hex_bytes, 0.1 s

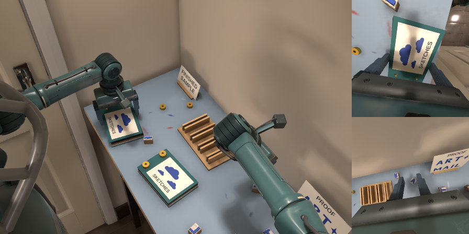R 188 806 561, 48 83 29, 51 1 -86, 33. L -217 944 822, 0 100 0, -95 0 -33, 104. Base. Camera 978, -3 76 65, 100 4 0

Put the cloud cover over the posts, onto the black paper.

800800800800800800B4285B7FB7FE80180280D193800800800
